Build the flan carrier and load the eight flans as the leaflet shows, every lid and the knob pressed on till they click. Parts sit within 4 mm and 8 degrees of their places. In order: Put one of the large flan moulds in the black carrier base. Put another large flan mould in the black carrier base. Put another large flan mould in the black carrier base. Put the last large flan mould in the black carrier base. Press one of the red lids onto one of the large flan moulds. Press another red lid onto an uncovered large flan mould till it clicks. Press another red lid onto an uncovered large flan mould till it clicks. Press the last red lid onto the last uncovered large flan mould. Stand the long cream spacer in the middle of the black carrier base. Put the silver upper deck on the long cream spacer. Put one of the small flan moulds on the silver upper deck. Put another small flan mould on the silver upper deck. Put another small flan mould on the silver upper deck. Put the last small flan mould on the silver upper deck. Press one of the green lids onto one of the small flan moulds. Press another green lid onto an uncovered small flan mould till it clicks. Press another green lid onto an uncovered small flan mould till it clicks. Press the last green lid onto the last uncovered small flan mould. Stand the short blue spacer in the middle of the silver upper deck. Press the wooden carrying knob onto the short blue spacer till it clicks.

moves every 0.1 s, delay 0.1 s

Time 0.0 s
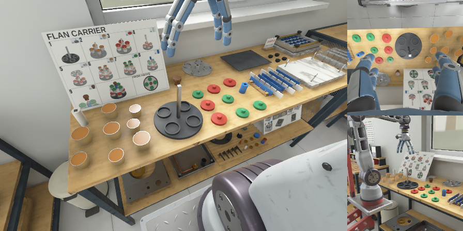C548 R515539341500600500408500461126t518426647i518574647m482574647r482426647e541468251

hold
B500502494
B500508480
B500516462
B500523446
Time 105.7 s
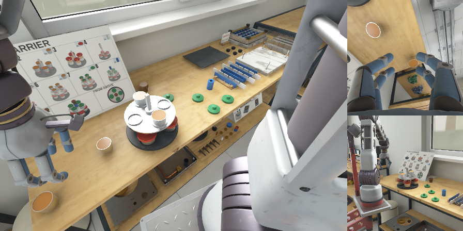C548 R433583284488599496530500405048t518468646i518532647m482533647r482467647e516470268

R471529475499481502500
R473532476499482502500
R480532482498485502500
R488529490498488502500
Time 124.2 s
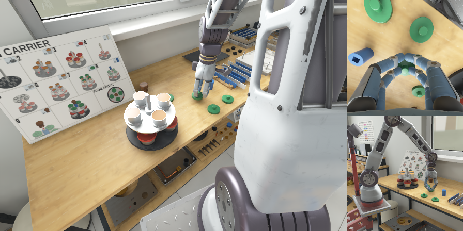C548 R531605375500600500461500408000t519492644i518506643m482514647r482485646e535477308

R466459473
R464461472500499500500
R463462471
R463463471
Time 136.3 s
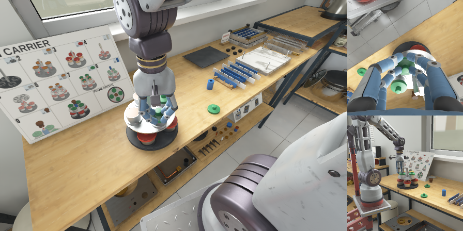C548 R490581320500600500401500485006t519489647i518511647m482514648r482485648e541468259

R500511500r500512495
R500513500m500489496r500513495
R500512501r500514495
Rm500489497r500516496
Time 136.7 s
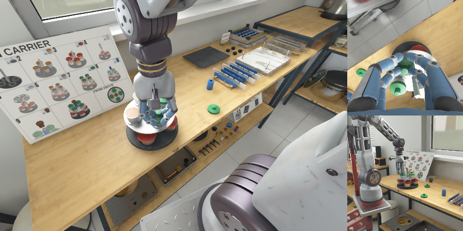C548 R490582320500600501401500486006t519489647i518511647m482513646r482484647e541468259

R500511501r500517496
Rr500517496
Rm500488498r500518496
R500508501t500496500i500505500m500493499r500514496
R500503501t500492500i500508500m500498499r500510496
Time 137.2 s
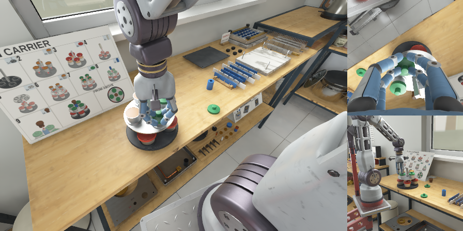C548 R490582320500600502401500486006t519489647i518511647m482513646r482485647e541468259

R500499501t500489500i500511500m500502499r500505497
R500496500t500489500i500511500m500507499r500500497
R500493500t500493500m500508500r500497498
R500492500m500507500r500495499
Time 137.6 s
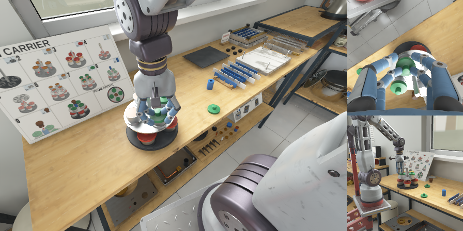C548 R491581320500600500401500485032t519475647i518524647m482519646r482485644e541468258

R500489501m500506501r500491502
R501484502r500491502
R508483508500502500500
R518488518500505500500
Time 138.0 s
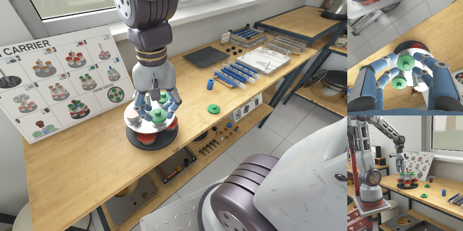C548 R491576321500600500401500486035t519475647i518525647m482525646r482477646e543468257

R528497527500509500500
R536506532500513500500
R541513533500516500500
R543518532500518499500
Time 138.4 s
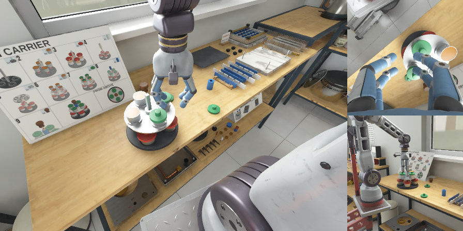C548 R505576333499600500400499503035t519475647i518525647m482525647r482475646e539467258

R543521529501518499500
R542524528501518499500
R542527526501518499500
R541530526500519499500
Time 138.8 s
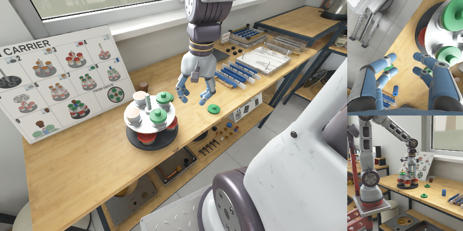C548 R520584343499600500403499525035t519475647i518525647m482525647r482475646e537467266

R540532524500518499500
R538534523501517499500
R532534519501514499500
R523531515501511499500
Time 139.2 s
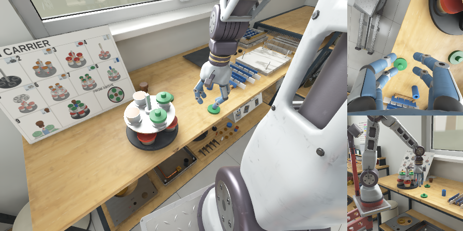C548 R536597352500600500412500548035t519475647i518525647m482525647r482475646e536469282

R513524509500506499500
R506514504
R502507501501501500500
R500503500
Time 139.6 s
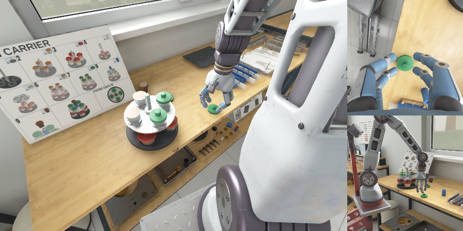C548 R541605356500600499416500554035t519475647i518525647m482525647r482475646e538472293

hold
hold
hold
R501507501499500500500t500504500i500496500m500497500r500502501
R501513502t500507500i500492500m500493500r500506501
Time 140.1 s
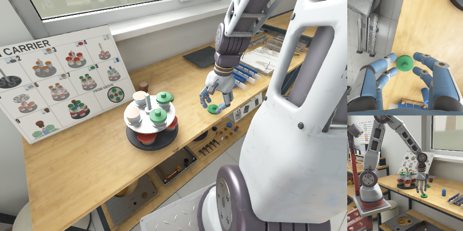C548 R541606356500600500416500554035t519475647i518525647m482525647r482475646e538472293

R501515502t500510500i500489500m500490500r500509500
R500512500t500511500i500489500m500489500r500511500
Rt500505500i500494500m500495500r500506500
R500503500t500504500i500495500m500495500r500505500
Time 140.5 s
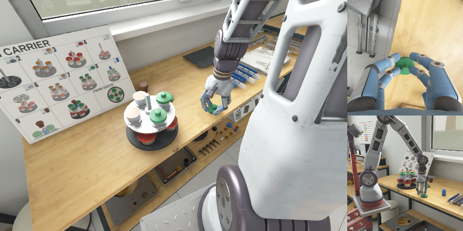C548 R541611356500600499416500555012t519486647i518514647m482515647r482484647e539473299

Rt500502499i500496498m500496498r500504498
Rt500506497i500491496m500491496r500509496
Ri500492496m500490496r500510496
Rt500504498
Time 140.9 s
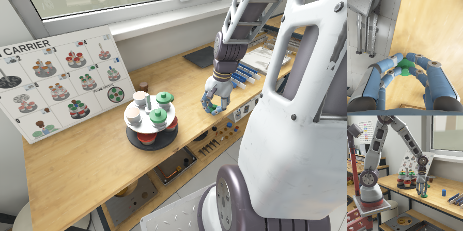C548 R541611356500600500416500555000t519491645i518507645m482514646r482485646e539473299

hold
R499494499t500499500i500501500m500495498r500506498
R498483498t500498501i500502501m500496499r500505499
R490470493i500502501
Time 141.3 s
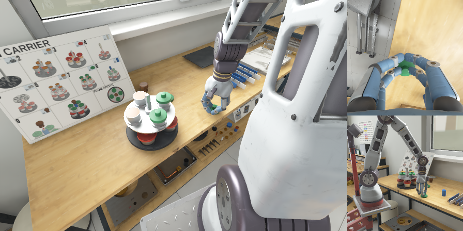C548 R541611356500600499416500554000t519492644i518506644m482514646r482485646e539473298

R480462485t500502500i500497499m500491497r500509497
R469459479500501500500t500503499i500496498m500490496r500510496
R463461478
R458464479500501500500
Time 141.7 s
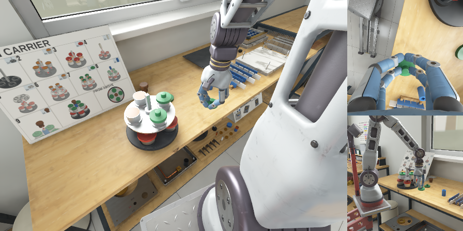C548 R534597351500600500416500555000t519492645i518506644m482514646r482485646e536469282

R456466479500501500500t500499500i500502501m500494498r500505498
R454468480499502500500t500498500i500503501m500495498r500504498
R453469481
R452470481499501501500t500502500i500497499m500491497r500509497
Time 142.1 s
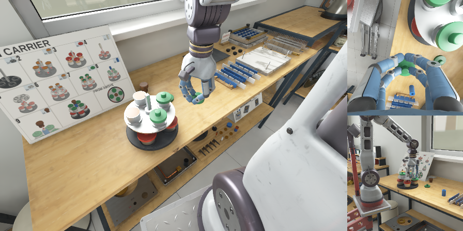C548 R514581342501600500418501557001t519491645i518507644m482514646r482485646e537467265

R452471482500501501500t500503499i500495498m500490496r500510496
R451472483500502501500
R449474483i500497499m500491497r500510497
R448476483t500499501i500502501m500495499r500506499
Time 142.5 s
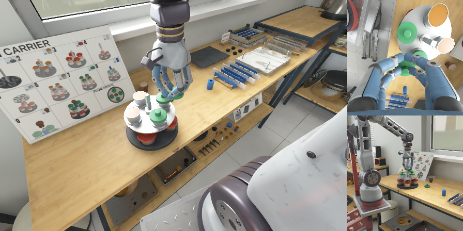C548 R495569335501600500419501558000t519492644i518505644m482514646r482485646e539467261

R447479484499501501500t500498501i500503501m500496499r500505499
R452488485
R460501487500501501500t500502499i500497499m500491497r500509497
R473514491t500503498i500495498m500490496r500510496
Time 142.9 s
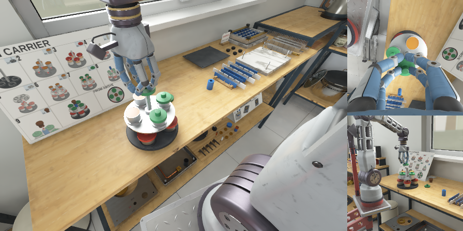C548 R475563328501600500419501559002t519490645i518508645m482515647r482485647e536467265

R485524496
R494525498t500502499
R499517499t500498501i500503501m500496498r500504498
R500507500
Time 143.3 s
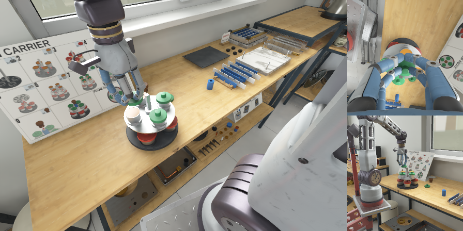C548 R470570327501600500420500559000t519492644i518505644m482514646r482485646e532468268

hold
R500501500t500502499i500497499m500491497r500509497
Rt500503499i500495498m500490497r500510497
Rt500503499
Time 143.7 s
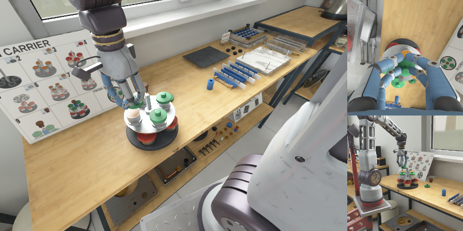C548 R470572326500600500420500559000t519491645i518506644m482514646r482485646e532468269

hold
Rt500499500i500502500m500494498r500505498
R499501500t500498501i500503501m500496499r500504499
R496504498
R493509495t500502499i500497499m500491496r500509496
R493513494i500495498m500490496r500510496
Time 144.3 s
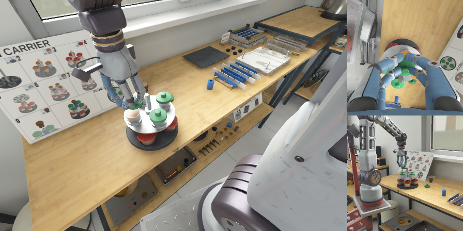C548 R469573326500600500420500559002t519490645i518508644m482515647r482485647e531468269

R495514495t500503499
R497513498i500497499
R499511499t500499501i500502501m500495499r500505499
R500509500t500498501i500503501m500496499r500504499
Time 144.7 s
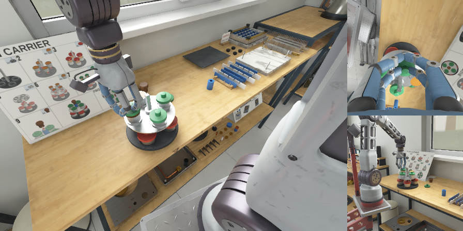C548 R467578324500600500420500559000t519492645i518505644m482514646r482485646e529468271

R500509500
R500509500t500502499i500497499m500491497r500509497
R500509500t500503498i500495498m500490496r500510496
R500510500
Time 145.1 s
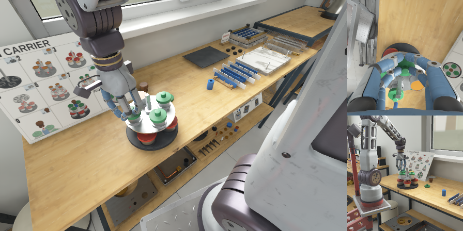C548 R467582324500600500420500559000t519491645i518506644m482514646r482485646e527468272

R500512500t500502499i500497499
Rt500498501i500503501m500496499r500504500
R501510500
Rm500496500
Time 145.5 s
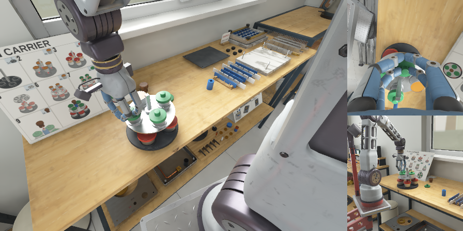C548 R466583325501600501420500560000t519491645i518506644m482514645r482485644e526468273

Rt500502499i500497499m500492498r500509499
Rt500503499i500495498m500491498r500510498
hold
hold
Rt500499500i500501500m500494499r500507500
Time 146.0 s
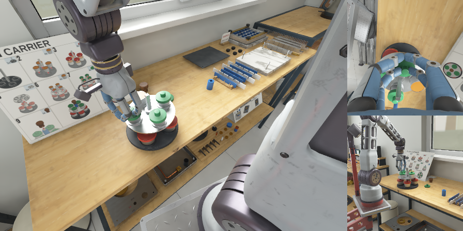C548 R466583325501600502420500560000t519491645i518506644m482514645r482485644e526468273

Rt500498501i500503501m500496500r500504501
R501509500
R501505500t500495501i500507502m500500501r500500501
R501501500t500489501i500513502m500507501r500494502
R501498500t500486501i500516502m500511502r500490502
R501495500t500489501i500513501m500512502r500489502
R500493500m500510501r500489501
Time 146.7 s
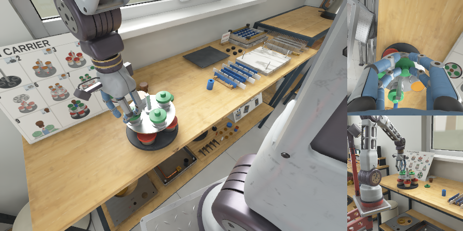C548 R467582324500600501420500559022t519480646i518518646m482518646r482482645e527468272

R500491501t500498500r500494501
R500485503m500501500r500499500
R500478508500501500500m500499500
R501473522500504500500r500502500
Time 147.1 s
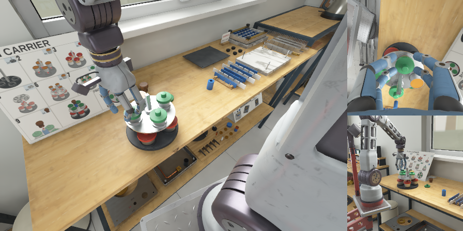C548 R467577325500600500420500559035t519475647i518525647m482527647r482473647e529468271

R504474537500507500500m500499500
R510485547500509500500
R515498550500510500500
R520511550500511499500
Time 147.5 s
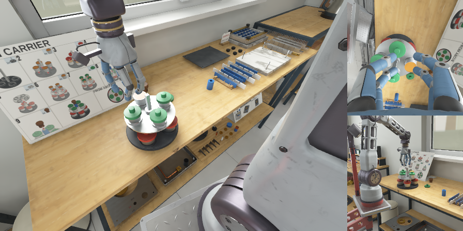C548 R468569338500600500425500566035t519475647i518525647m482526647r482474647e527468274

R522520547500511499500
R524528543500511500500
R524533540501512500500
R523537537501512500500
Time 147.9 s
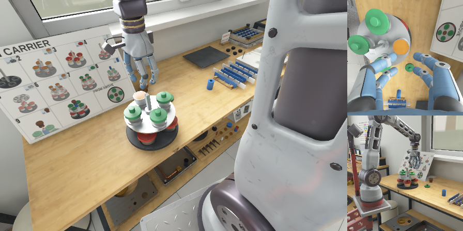C548 R477576356500600499436501577035t519475647i518525647m482526647r482474647e523471286

R522539534501511500500
R521542530501510500500
R519543526501509499500
R514540519501507499500
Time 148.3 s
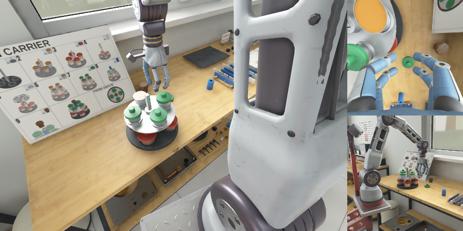C548 R487591370500600499449500586035t519475647i518525647m482526647r482474647e520475300

R509532512501504500500
R504520505
R501510501
hold
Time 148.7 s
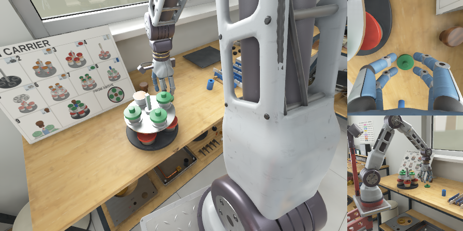C548 R491605376500600500455500589035t519475647i518525647m482526647r482474647e518480310

R500502500
hold
hold
hold
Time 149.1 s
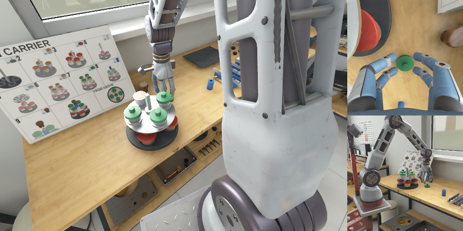C548 R491606376500600500454500589035t519475647i518525647m482526647r482474647e518480310

R500506500t500502500i500498500m500498500r500502500
R501512500499500500500t500506500i500494500m500494500r500506500
R501514501t500509500i500491500m500491500r500509500
R501511501t500510500i500489500m500489500r500511500
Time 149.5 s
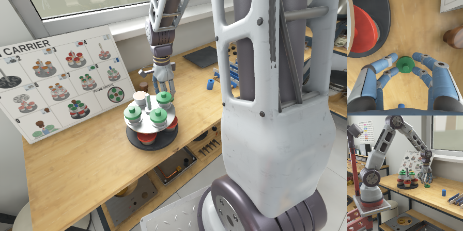C548 R491609376500600499454501589025t519480647i518521647m482521647r482479647e517482313

R500507500t500501499i500498499m500498499r500502499
Rt500505499i500493498m500493498r500507498
Rt500507497i500490496m500490496r500510496
Rt500508498m500489497r500511497
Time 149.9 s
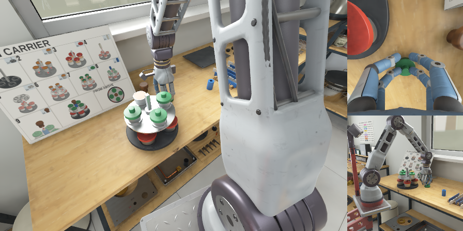C548 R491611376500600499454501589013t519486646i518514646m482515646r482485646e517482314

hold
hold
Ri500499500
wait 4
R499488498500501500500
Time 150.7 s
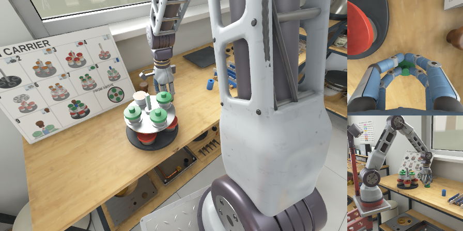C548 R491611376500600499454501589000t519491644i518506643m482515646r482486646e517482314

R496474494500503500500
R491460486500506500500
R486454479500509500500
R483450473500511500500
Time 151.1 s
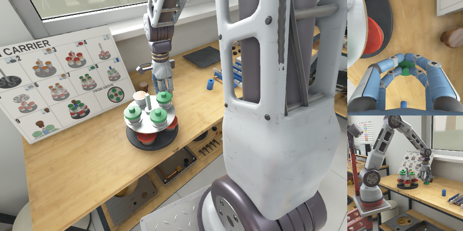C548 R489600372500600500460500591000t519491644i518506643m482515646r482486646e519477303

R481451470500511500500
R479453467500511500500
R479456465500511500500
R479462465499511500500
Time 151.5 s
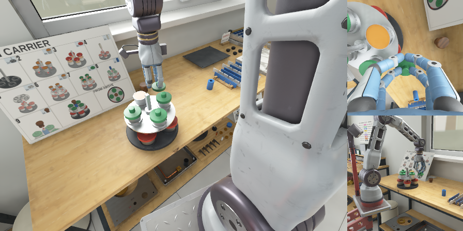C548 R482582362500600500472500596000t519491644i518506643m482515646r482486646e522472290

R480469466499509500500
R485485475499506500500
R491499484
R496507494
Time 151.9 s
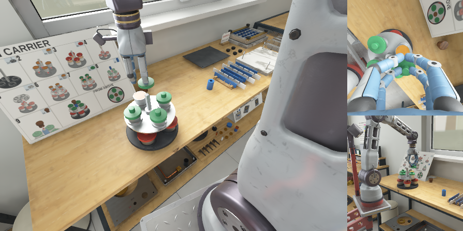C548 R474570349500600500485500599000t519491644i518506643m482515646r482486646e525469279

R498505498
R500504501
hold
hold
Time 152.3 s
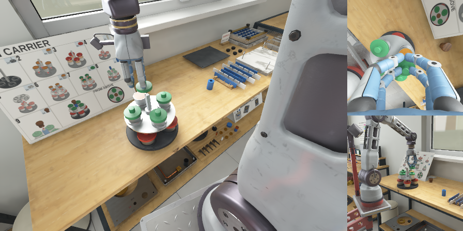C548 R473572347500600500485500599000t519491644i518506643m482515646r482486646e525469279

hold
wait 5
R494504499
R488509498
R486513498
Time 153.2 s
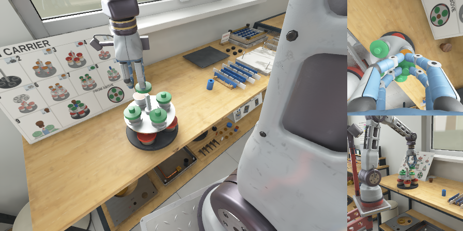C548 R472573347500600500485500599000t519491644i518506643m482515646r482486646e524469280

R490514499
R495513500
R498511500
R500510500
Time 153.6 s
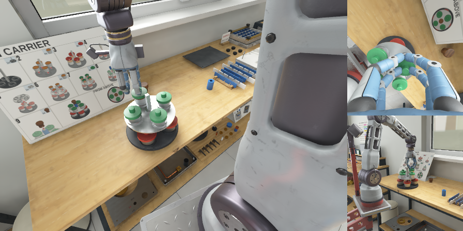C548 R468579347500600500485500599000t519491644i518506643m482515646r482486646e521471283

R500509500
R500509500
R500509500
R500510500
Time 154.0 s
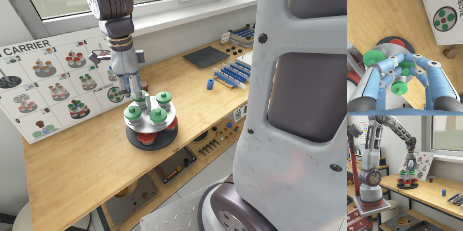C548 R468582347500600500485500599000t519491644i518506643m482515646r482486646e520471284

R500512500
hold
Rr500508498
hold
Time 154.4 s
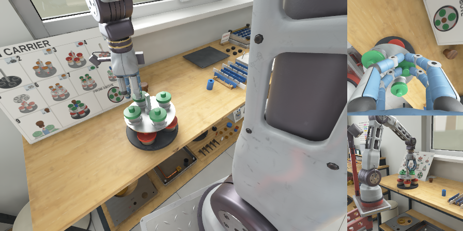C548 R468583347501600500485500599000t519491644i518506643m482515645r482486644e519471285

R501510499
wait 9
R501509499
R501505499t500499500i500501500m500492498r500506499
R501501499t500493501i500508502m500499500r500499501
R501498499t500488502i500514503m500506501r500493502
R501496499t500488502i500515503m500508501r500491502
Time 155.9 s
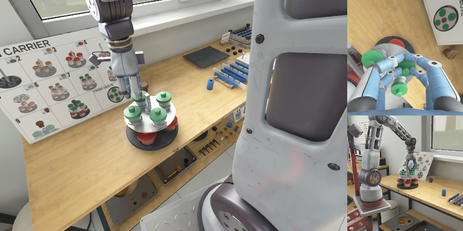C548 R468582347501600500485500599003t519490644i518508644m482515645r482486645e519471285

R500494500m500508501r500490502
R500493501t500496501m500507501
R501487502m500502500r500498500
R505482505
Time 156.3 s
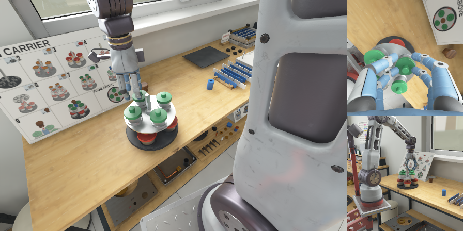C548 R468580347500600500485500599028t519478646i518522646m482523647r482476647e520471284

R517483514m500499500r500501500
R529489524500499500500
R538496531
R543501533500498500500
